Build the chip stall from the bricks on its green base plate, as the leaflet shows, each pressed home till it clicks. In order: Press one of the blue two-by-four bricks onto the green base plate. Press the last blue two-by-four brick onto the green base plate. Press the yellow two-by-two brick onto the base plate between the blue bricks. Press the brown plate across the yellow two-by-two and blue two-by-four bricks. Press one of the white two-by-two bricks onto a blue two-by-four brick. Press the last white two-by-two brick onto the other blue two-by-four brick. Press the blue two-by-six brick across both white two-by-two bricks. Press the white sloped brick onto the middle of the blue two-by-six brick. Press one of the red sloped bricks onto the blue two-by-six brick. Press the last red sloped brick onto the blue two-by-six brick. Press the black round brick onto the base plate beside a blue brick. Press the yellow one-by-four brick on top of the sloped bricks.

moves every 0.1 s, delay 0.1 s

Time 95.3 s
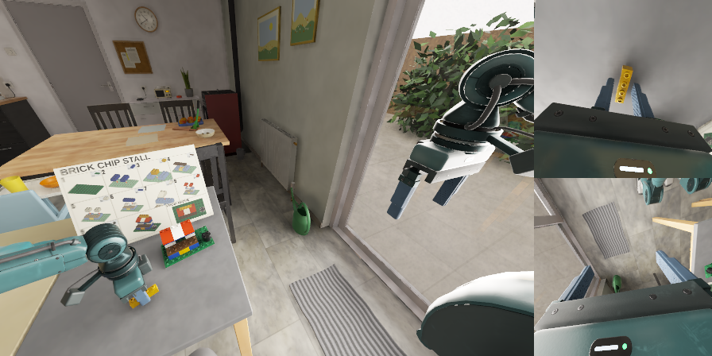C532 R572558315500600499405500470110e623516263 L417632311500600499434500575027e374552254

hold
L500501500
hold
hold
L500490500
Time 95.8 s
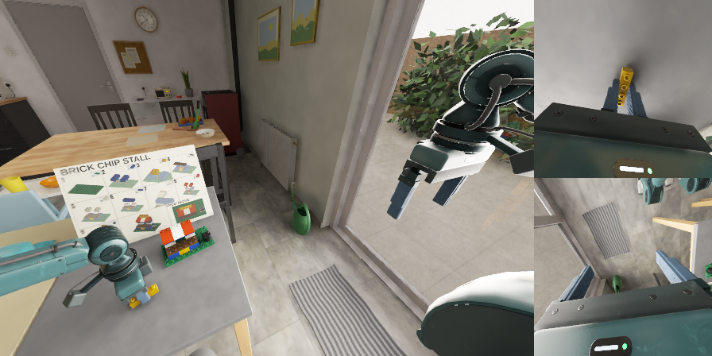C532 R572558315500600499405500470110e623516263 L416633311500600500434500575015e374552254

L501478502
L502466511500501500500
L504461520e505481512
L505458528500502500500
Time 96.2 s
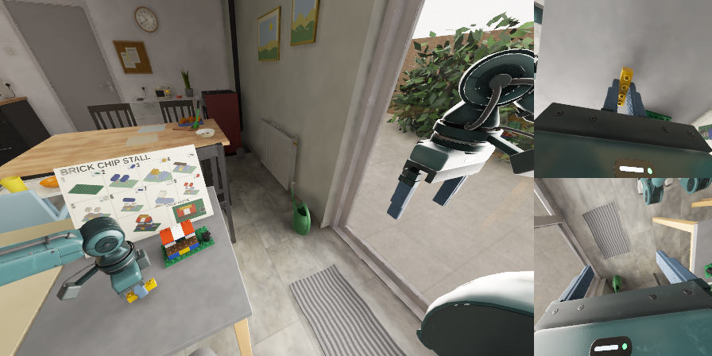C532 R572558315500600499405500470110e623516263 L417623314500600500435500576015e375546256

L505460531500503500500
L506469538500503500500
L507480545500504500500
L508488550500504500500
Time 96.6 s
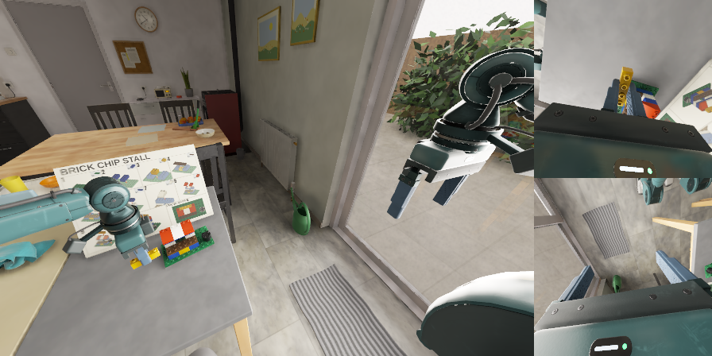C532 R572558315500600499405500470110e623516263 L419609326500600499437500578015e379542263

L508493550501504500500
L507499547501504500500e536502533
L506505542501504501500e537502530
L504510531
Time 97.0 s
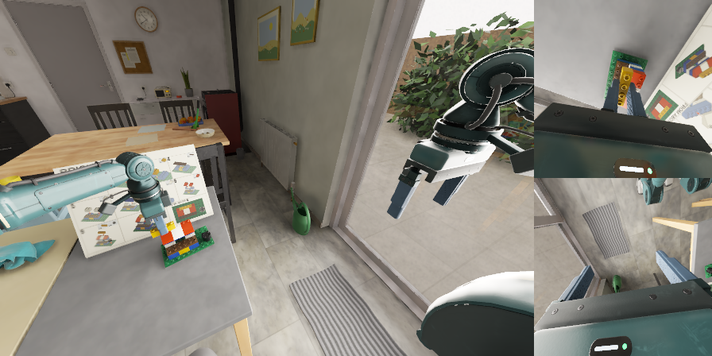C532 R572558315500600499404500470110e623516263 L423606348501600498443502582015e397542281

L502513518501501501500
L500510507
L500505502
L499502500
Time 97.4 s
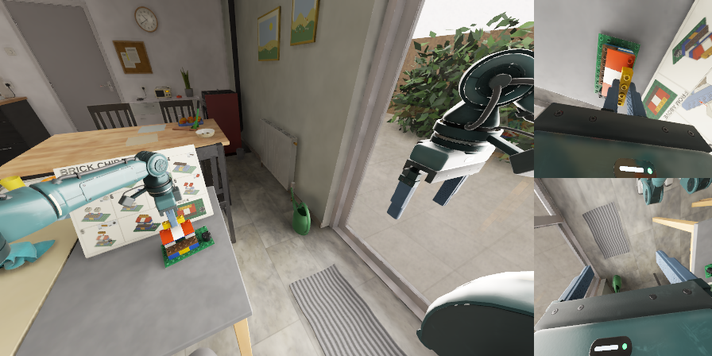C532 R572558315500600499405500470110e623516263 L424610355500600499444501583015e403545284

hold
L500501500
hold
hold
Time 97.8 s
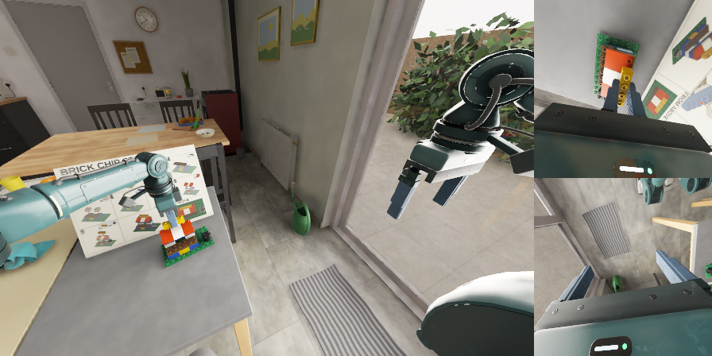C532 R572558315500600499405500470110e623516263 L424610355500600499444500583015e402545284

hold
L499501500
hold
L499502500
L499502500
L500503500
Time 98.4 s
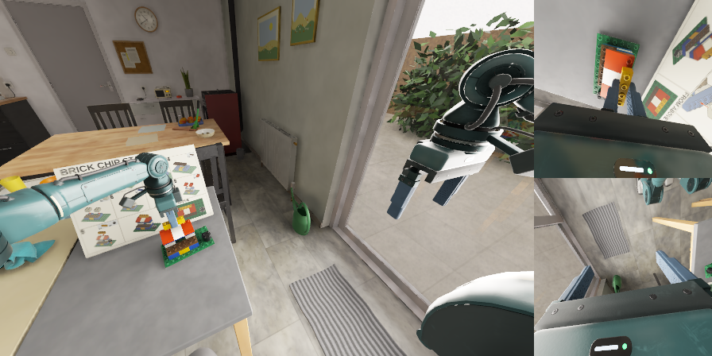C532 R572558315500600499405500470110e623516263 L424611355500600499444500583015e402545284

L500504500
L500507500
L500509500
L500511500
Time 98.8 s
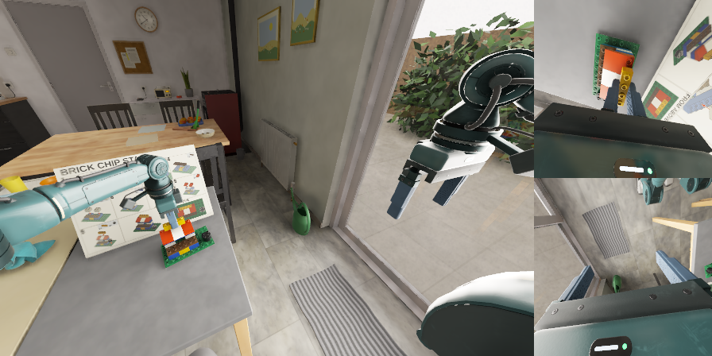C532 R571558315500600499405500470110e623516263 L424612355500600499444500583015e403546284

L500512500
hold
hold
hold
